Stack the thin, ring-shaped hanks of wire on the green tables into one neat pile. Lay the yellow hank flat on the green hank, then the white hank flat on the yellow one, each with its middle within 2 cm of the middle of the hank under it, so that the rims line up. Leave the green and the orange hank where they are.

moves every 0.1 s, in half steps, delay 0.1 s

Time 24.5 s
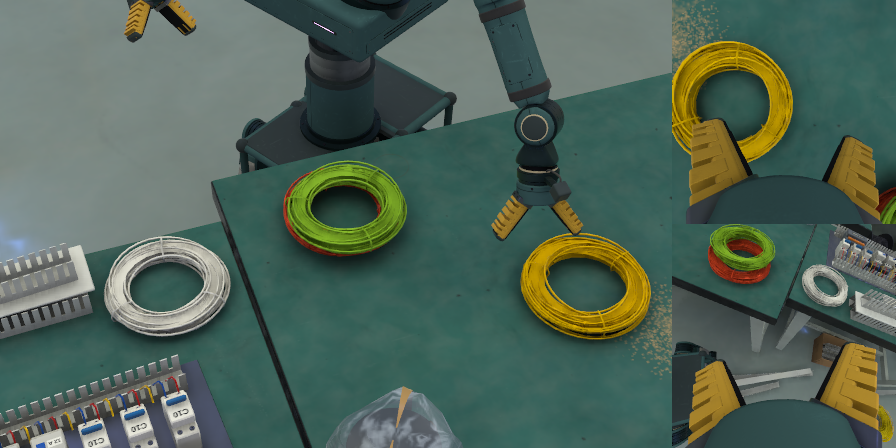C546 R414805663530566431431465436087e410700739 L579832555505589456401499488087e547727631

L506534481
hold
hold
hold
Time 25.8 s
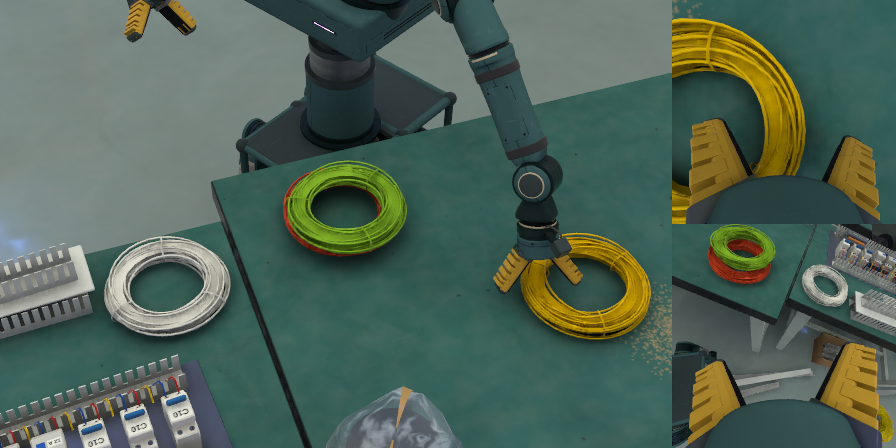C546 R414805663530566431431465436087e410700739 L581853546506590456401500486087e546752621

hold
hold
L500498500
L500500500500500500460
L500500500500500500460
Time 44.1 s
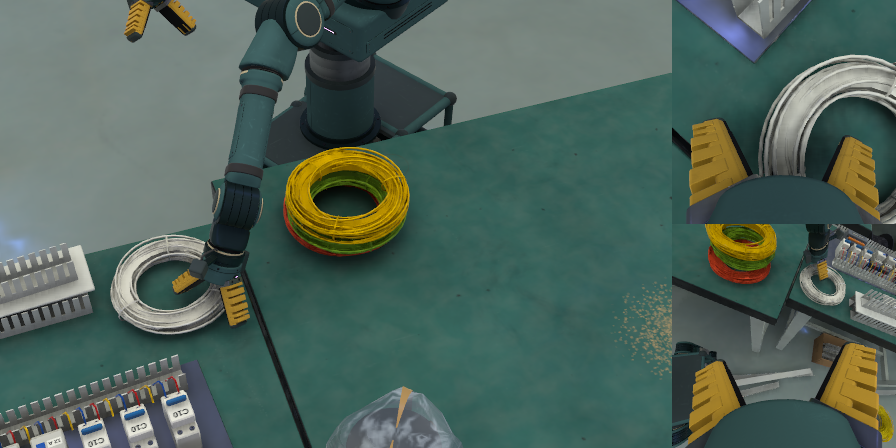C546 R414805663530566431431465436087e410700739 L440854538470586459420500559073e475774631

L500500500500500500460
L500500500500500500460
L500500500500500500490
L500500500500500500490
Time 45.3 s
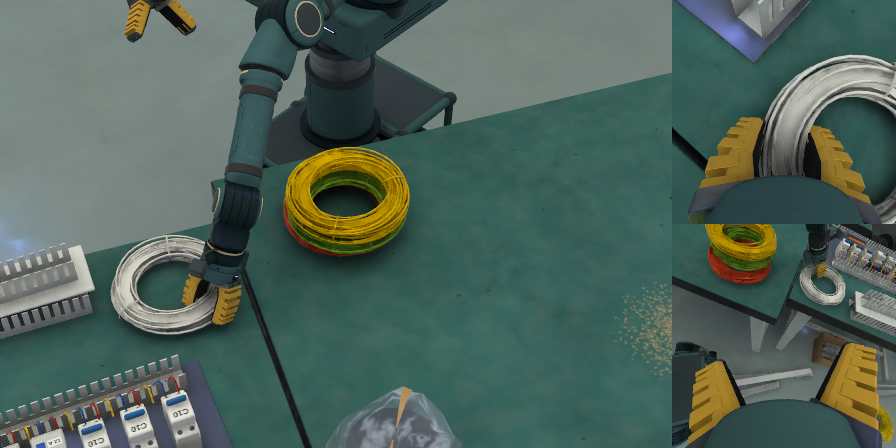C546 R414805663530566431431465436087e410700739 L440854538471586459419501559039e475773631

L510428506
L514406511504498503500
L519394511504494503500e491408522
L527394514501488502500
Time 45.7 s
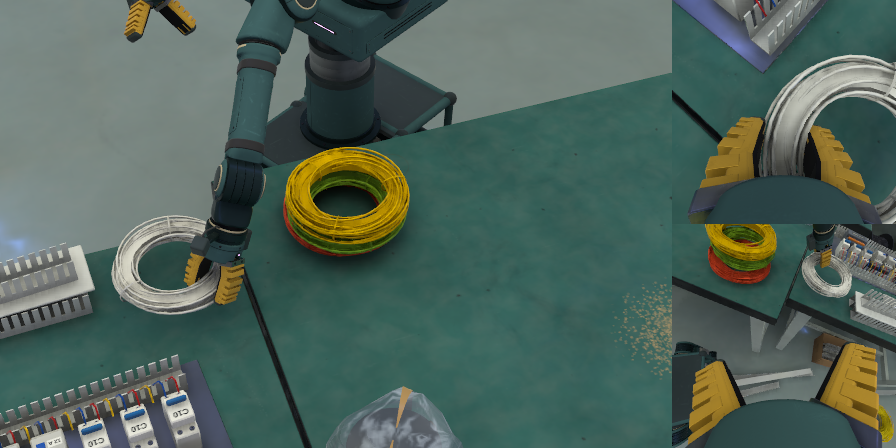C546 R414805663530566431431465436087e410700739 L443837540471587459419501558039e473757634

L542402522501486502500
L558410532501486502500
L576432541504486503500
L585454547504484503500
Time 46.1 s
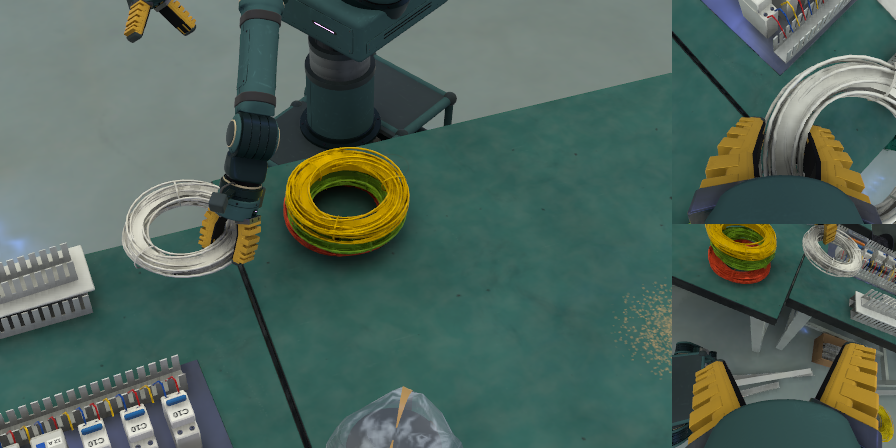C546 R414805663530566431431465436087e410700739 L454820546475586456413501550039e474736641

L592476551503484501500
L597488553501484502500
L598496555501486502500
L600498554504486503500
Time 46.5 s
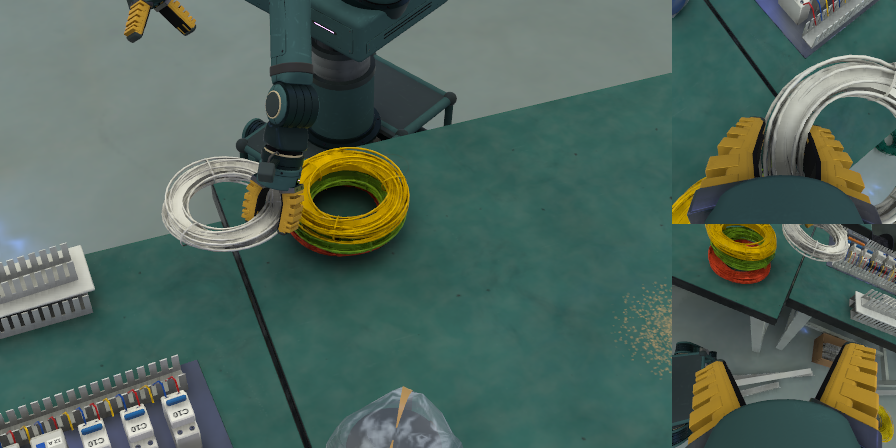C546 R414805663530566431431465436087e410700739 L473817557480586453409502541039e484720644

L600498554504484503500
L597496553502484504500
L582496545501488502500e585460501
L569498537502490504500
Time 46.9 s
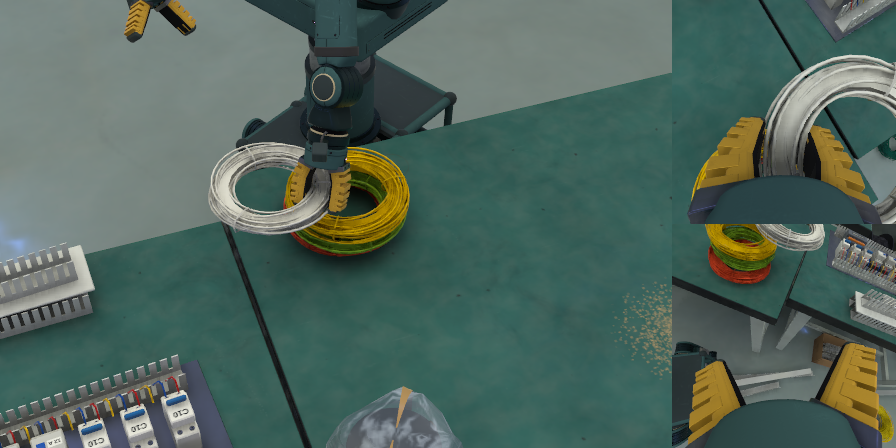C546 R414804663530566431431465436087e410700739 L492817567485586451405502532039e503709645

L559500534502490504500e576478501
L564500536504490503500
L563502538503492501500
L564504540501492502500
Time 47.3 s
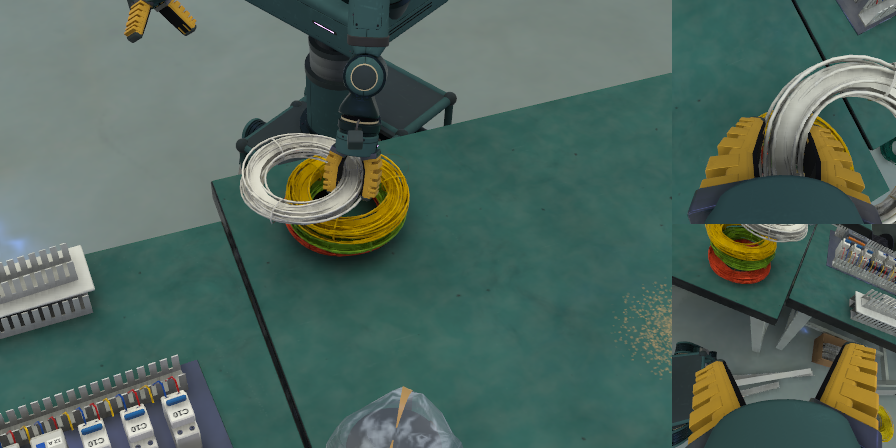C546 R414804663530566431431465436087e410700739 L505817574488587452403501525039e512705647

L564510540499492503500
L573518540501492502500
L564522536
L541520525
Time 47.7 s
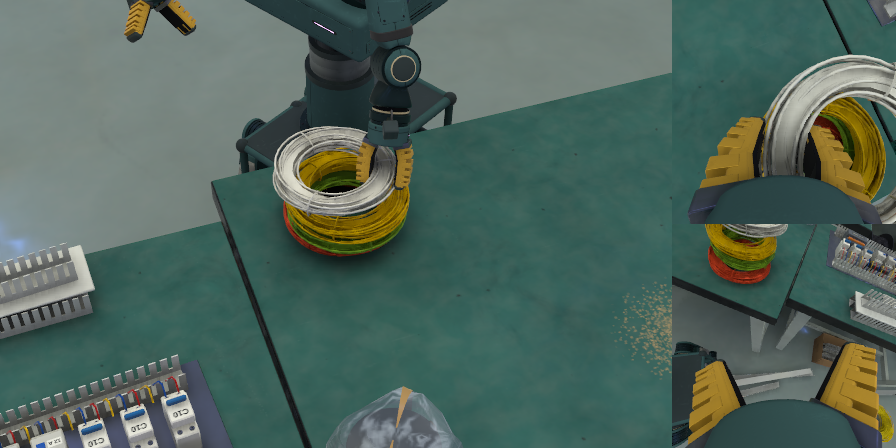C546 R414805663530566431431465436087e410700739 L517819581490586451402501521039e508705648

L520514515
hold
hold
L501498502500500504500
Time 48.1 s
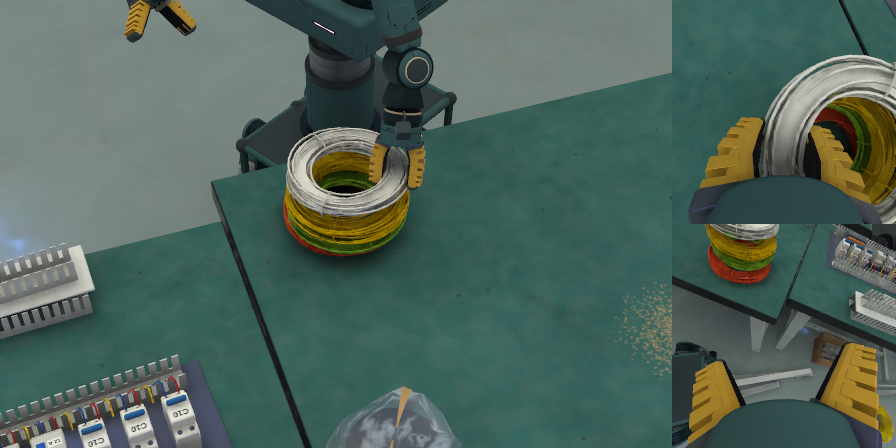C546 R414805663530566431431465436087e410700739 L521822584491587451402501521039e506707646

hold
hold
L498508501
L496520502502500504500
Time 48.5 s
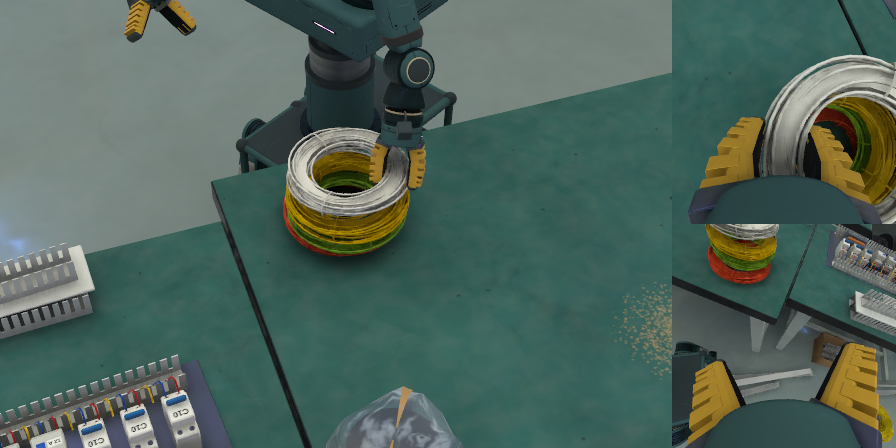C546 R414804663530566431431465436087e410700739 L521823584490586451402501521039e506708646

L496524502
L499518503
L499512503
L499508503
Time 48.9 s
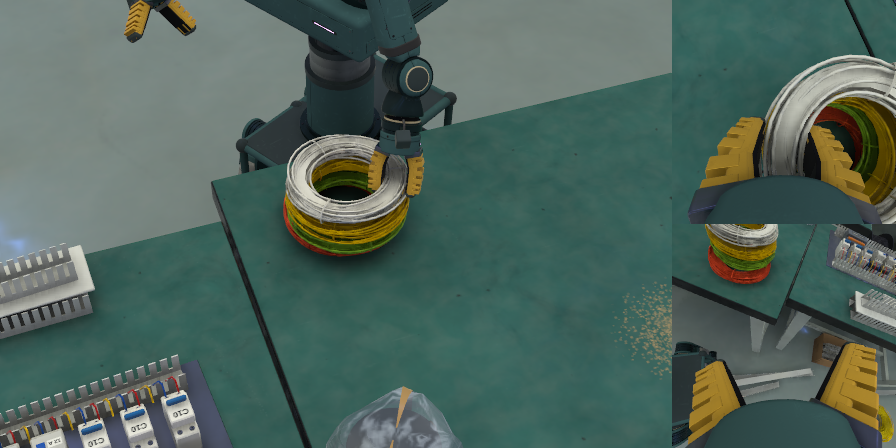C546 R414805663530566431431465436087e410700739 L520827584490587451402500521039e503712643

L499504503
L501500502
hold
hold
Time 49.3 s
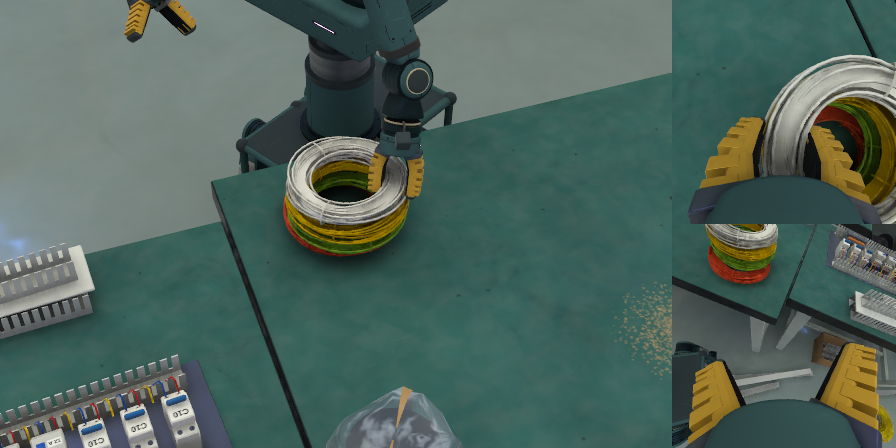C546 R414805663530566431431465436087e410700739 L520828584490586451402500521039e502712642

hold
hold
L498502501500500500540
L498502501500500500540
L501502502501500502540
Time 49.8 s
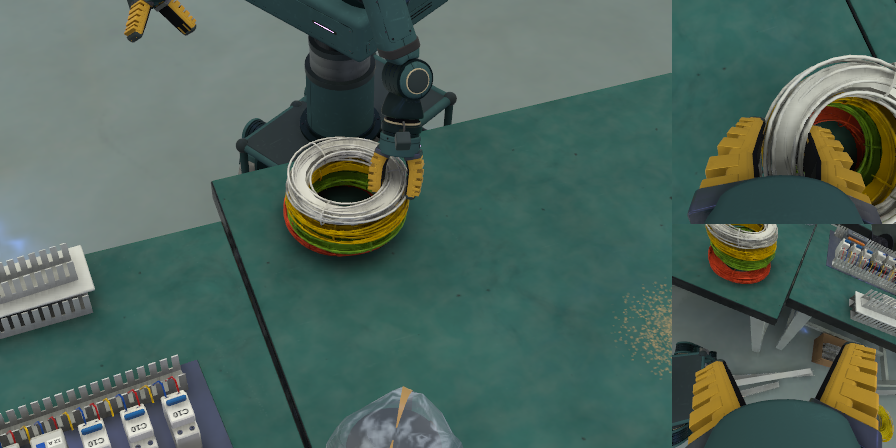C546 R414804663530566431431465436087e410700739 L520828584490586450402500521041e502712642

L503502501501500502540
L500500500500500500527
hold
hold
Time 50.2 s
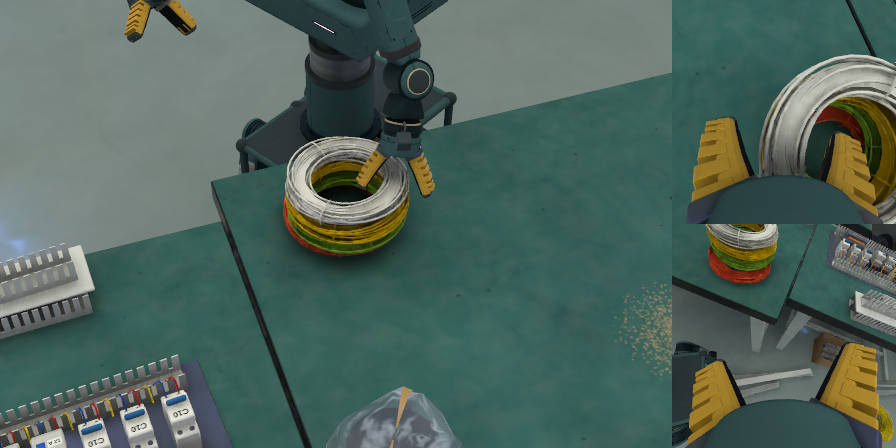C546 R414805663530566431431465436087e410700739 L520828584489586451402500521078e502712642

hold
hold
hold
L502492504
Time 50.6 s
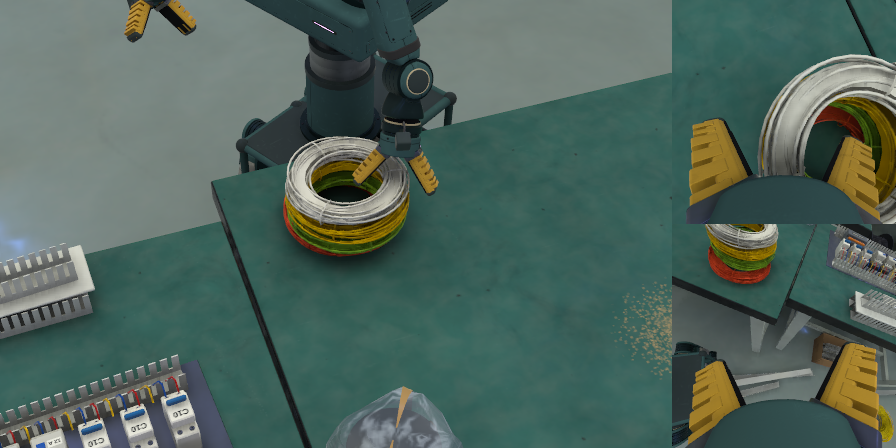C546 R414805663530566431431465436087e410700739 L520828584489586451402500521087e502712642

L503476512
L505454524
L508434534
L508424539
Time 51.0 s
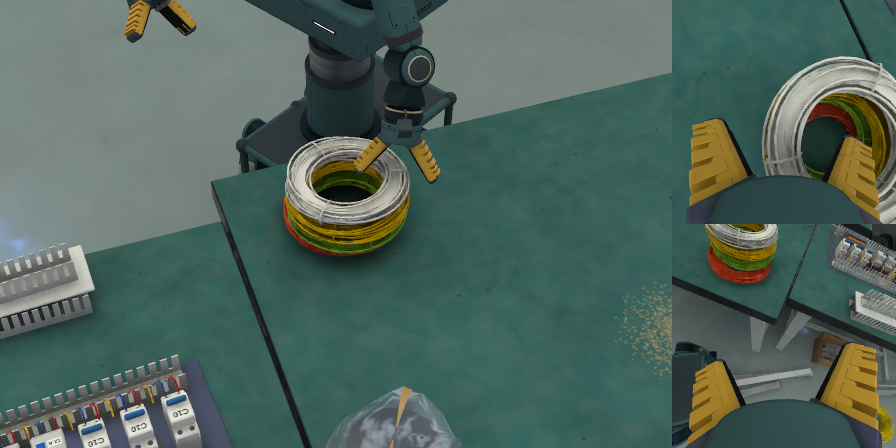C546 R414805663530566431431465436087e410700739 L521820588489586450402500521087e507704649

L510422539
L508434534
L506448526
L503470516
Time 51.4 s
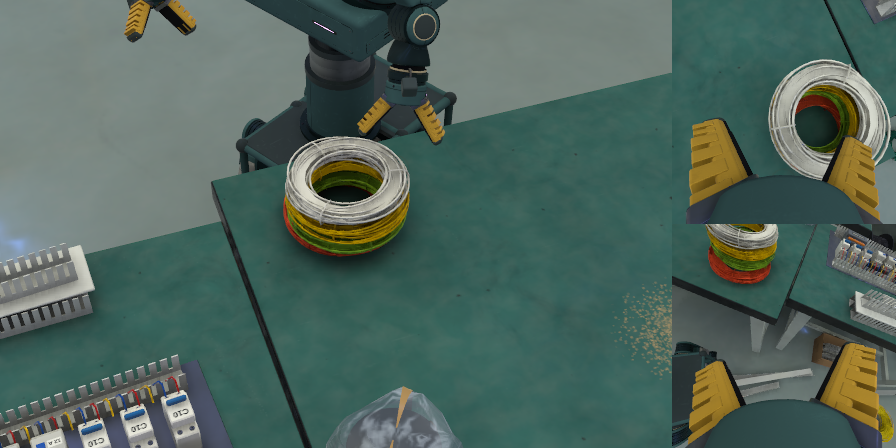C546 R414804663530566431431465436087e410700739 L523806595489586450402500521087e523692664

L504488507502500499500
hold
L499500498
hold
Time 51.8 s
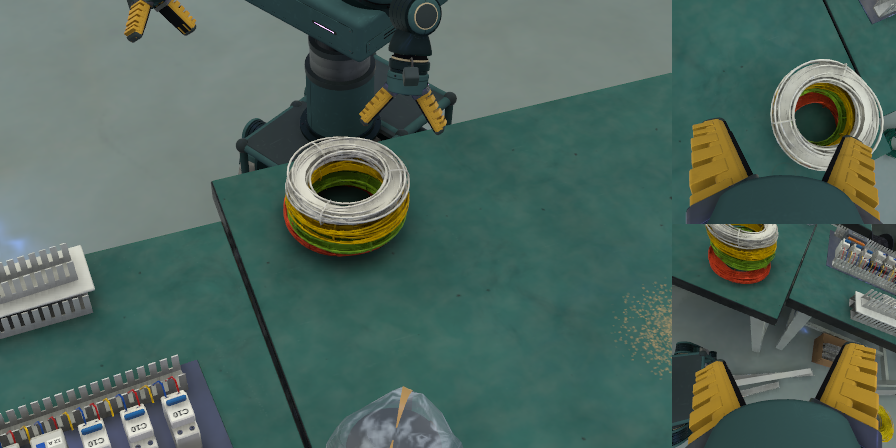C546 R414805663530566431431465436087e410700739 L523804596490587451402500521087e527691666

hold
L500500500
hold
hold
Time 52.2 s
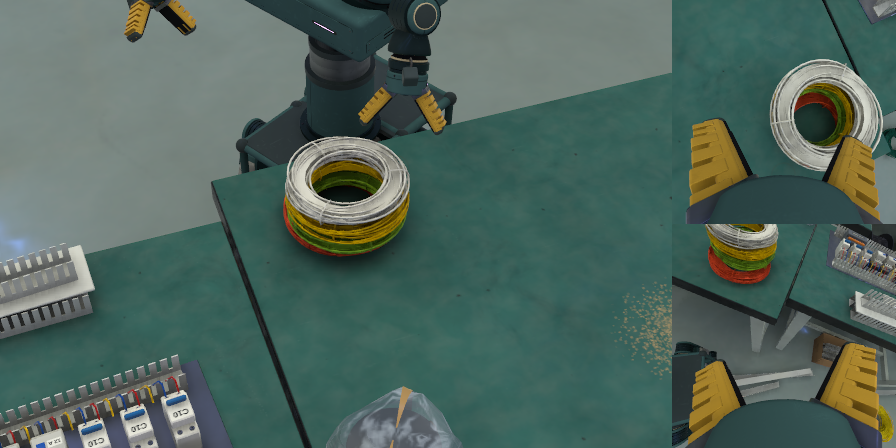C546 R414805663530566431431465436087e410700739 L523804596490587451402500521087e527691666

hold
hold
hold
hold
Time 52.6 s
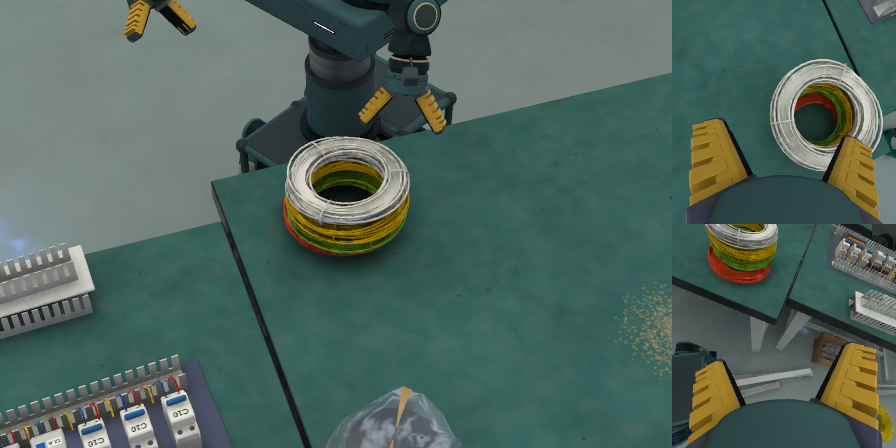C546 R414805663530566431431465436087e410700739 L523804596490587451402500521087e527691666

done
